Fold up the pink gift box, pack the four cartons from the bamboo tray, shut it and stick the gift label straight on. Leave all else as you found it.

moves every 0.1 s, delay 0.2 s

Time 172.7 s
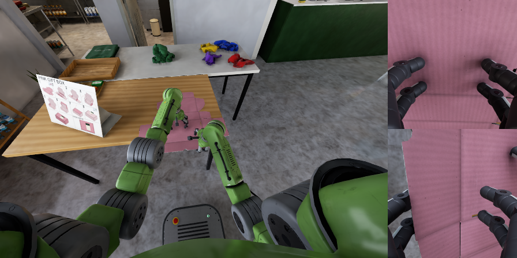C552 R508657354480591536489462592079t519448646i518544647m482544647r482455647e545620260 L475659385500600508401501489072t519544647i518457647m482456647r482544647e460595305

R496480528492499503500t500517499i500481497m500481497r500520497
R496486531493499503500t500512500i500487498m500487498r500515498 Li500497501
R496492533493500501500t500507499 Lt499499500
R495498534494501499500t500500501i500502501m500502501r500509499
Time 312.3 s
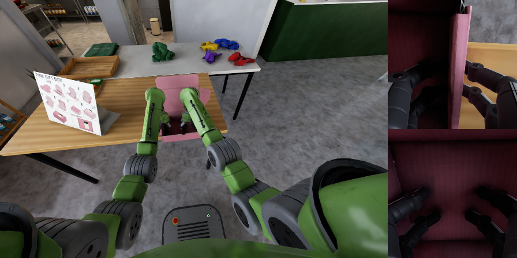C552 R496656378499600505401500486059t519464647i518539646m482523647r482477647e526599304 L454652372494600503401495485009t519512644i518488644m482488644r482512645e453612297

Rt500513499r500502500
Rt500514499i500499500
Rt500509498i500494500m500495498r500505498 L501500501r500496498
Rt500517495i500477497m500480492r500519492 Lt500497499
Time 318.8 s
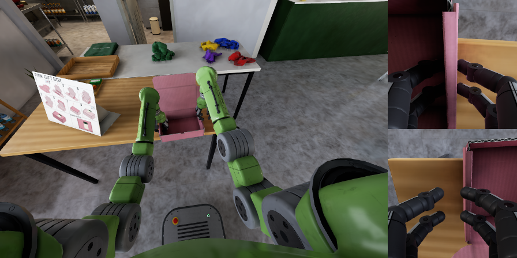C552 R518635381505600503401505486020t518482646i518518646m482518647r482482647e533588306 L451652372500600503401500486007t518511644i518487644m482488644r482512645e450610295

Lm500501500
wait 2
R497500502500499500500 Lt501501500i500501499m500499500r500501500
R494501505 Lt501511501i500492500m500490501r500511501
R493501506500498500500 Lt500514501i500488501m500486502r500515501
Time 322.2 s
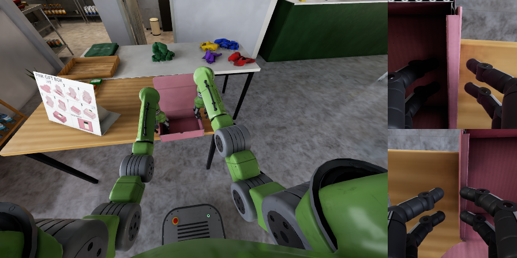C552 R515637386504600503401504483019t518482646i518518646m482518647r482482647e532588311 L451652372500600504401500486034t518525646i518475646m482475647r482525646e450610296

hold
hold
hold
hold
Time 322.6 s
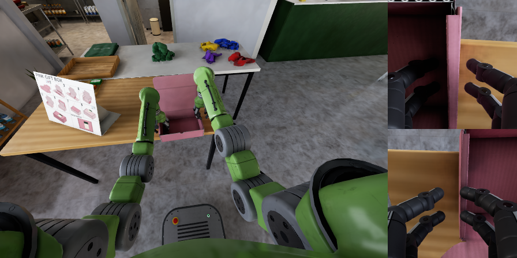C552 R515637386504600503401504483020t518482646i518518647m482518647r482482647e532587311 L451652372500600504401500486034t518525646i518475646m482475647r482525646e450610296

L501491500
L500481501500499501500
Rm500508502 L500475501
Ri500512504 L500473501500499501500
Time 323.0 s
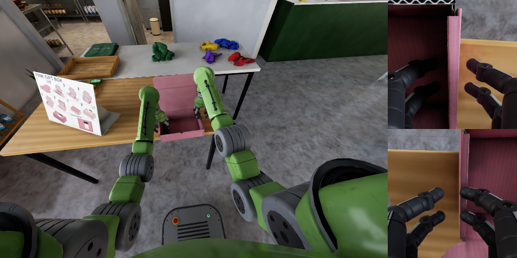C552 R515637386504600502401504483020t518482646i518518647m482518647r482482647e532587311 L451649372500600504401500486034t518525646i518475646m482475647r482525646e450610296

L500473501499499501500
L498474501499499501500
L492481501499499501500
L487489501498499502500
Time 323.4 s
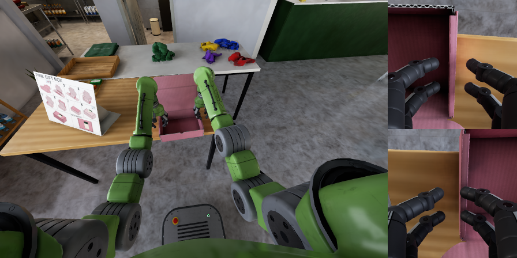C552 R515637386504600502401504483020t518482646i518518647m482519647r482482647e532587311 L451638372498600504401498484034t518525646i518475646m482475647r482525646e450602298

Rm500507501 L488498501498499502500
Rm500506501 L492504501499500502500
L496507501
L499506501
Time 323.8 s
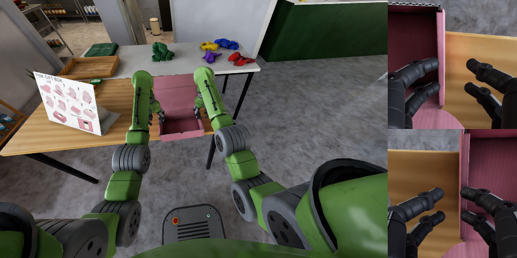C552 R515637386504600502402504483020t518482646i518518646m482519647r482482647e532588311 L446634373495600502402496483034t518525646i518475646m482475647r482525646e449597299

L500505501
L500504500
Rm500505502 L500504500
Rm500504502 L501505501
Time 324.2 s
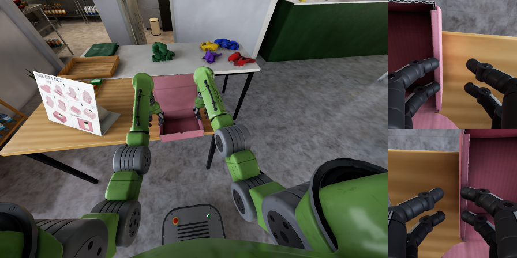C552 R515637386504600502401504483020t518482646i518518646m482519647r482482647e532587311 L445636373495600502402495483034t518525646i518475646m482475647r482525646e449599299

L501506501499500500500
L500507500i500499501m500499500
L499508500
Rm500503501 L499510500i500497502
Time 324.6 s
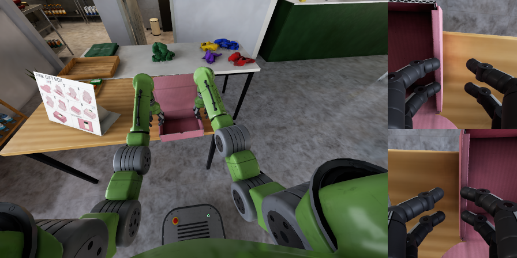C552 R515637386504600503401504483020t518482646i518518646m482519647r482482647e532588311 L445637373495600501401495484032t518525646i518477645m482476646r482525646e449600300

Lm500497501
Li500496503
Rm500502501 Lm500496502
Li500495503
L499508500m500495502
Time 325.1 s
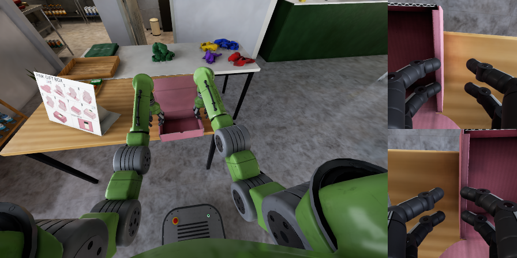C552 R514637386504600503401504483020t518482646i518518646m482520647r482482647e532588312 L446637373496600502401496484032t518525646i518477645m482477646r482525646e448600300

Ri500512504m500501501 L499503500i500494504
L501497500m500495502
L510496499503500499500i500494503
Ri500513505m500501501 L519499499506500497500m500500499
R502513499500500499500 L516508499505500498500i500501498m500502499
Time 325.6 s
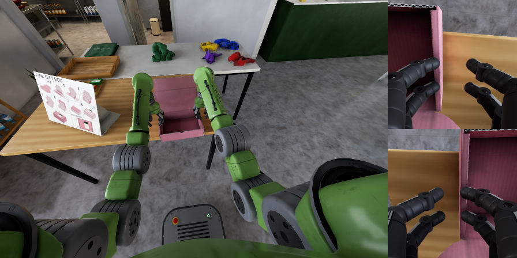C552 R515637386504600503402504483020t518482646i518518646m482519647r482482647e532588311 L445636373495600501401496483034t518525646i518475648m482473647r482525646e449599300

L508518500502500499500i500503498
Rm500501501 L502523501i500504498m500502500
L500522501
Ri500514505m500501501 L500519501m500501500
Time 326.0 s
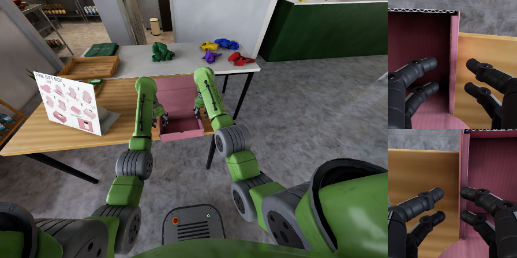C552 R515637386503600503402504483020t518482646i518518646m482519647r482482647e532588311 L451639372499600507401500483036t518525646i518473648m482474647r482525646e450604296

R501513498 L501516500
Rm500501501 L500509500
hold
Ri500515505 L500500501
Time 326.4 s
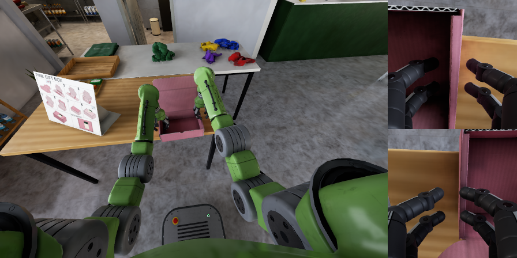C552 R515637386503600503402504483019t518482646i518517646m482518647r482482647e532588311 L451647372499600507401500483034t518525646i518475647m482475647r482525646e450608295

hold
Lt500498500i500503500m500503500r500498500e500491496
Lt500495500i500505500m500505500r500495500
Li500505500m500505500
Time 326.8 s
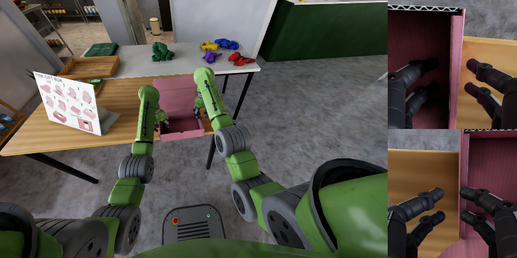C552 R515637386503600503402504483019t518482646i518517646m482518647r482482647e532588311 L451648373499600507401500483034t518525646i518475647m482475647r482525646e450609295

Ri500516505m500500501 Lt500495500i500505500m500505500r500495500
Rm500500501 Lt500495500i500505500m500505500r500495500
Rm500499500 Li500505500m500505500r500495500
Rm500499500 Lt500495500i500505500m500505500r500495500
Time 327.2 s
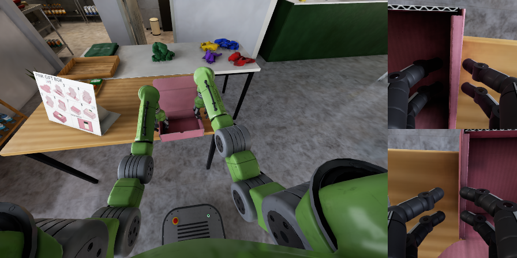C552 R515637386503600503402504483019t518482646i518517646m482519647r482482647e532588311 L451648373499600507401500483023t518519646i518480647m482481647r482520646e450608295

Lt500496500i500506500m500506500r500495500
Lt500495500i500506500m500506500r500495500
Lt500495500i500506500m500506500r500495500
Ri500517505 Lt500501500i500506500m500506500r500495500
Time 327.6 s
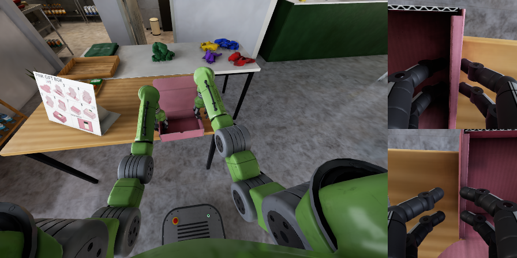C552 R515637386503600503402504483019t518482646i518517646m482519647r482482647e532588311 L451648373499600507401500483011t518514646i518486647m482487647r482514646e450608295

Lt500499499i500502499m500502499r500499499
L501501500t500490496i500513494m500513494r500487495
Rm500499499 Lt500481491i500524486m500524486r500476487
Lt500477488i500530481m500531481r500468481
Lr500470482
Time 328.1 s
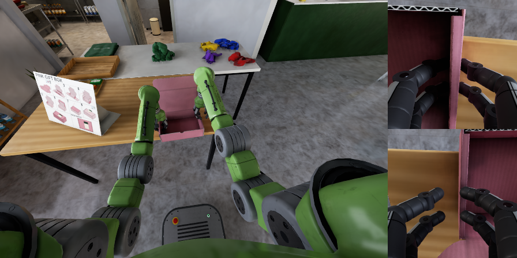C552 R515637386503600503402504483019t518482646i518518646m482518647r482482647e532588311 L451648372499600507401500483006t518513646i518490647m482490647r482512647e450608295

R501511498
R501502498i500518505e499508497 Li500529483e500495498
R502491499501501499500m500501501
R505479499502505502500
R511471500503509505500i500496498
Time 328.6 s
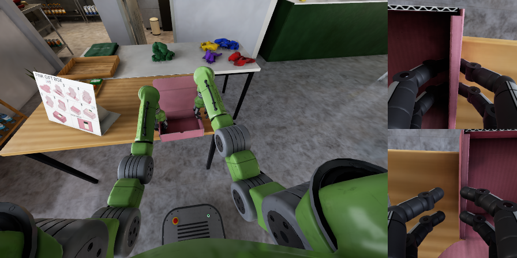C552 R515637385504600502402504483021t518482646i518519648m482517646r482482647e532588311 L451649372499600507401500483003t518511646i518492646m482491646r482511646e450607294

R515476500503511507500i500486496
R517485501503513508500i500485496
R518491502503514508500
R517491503503514508500 L501500501
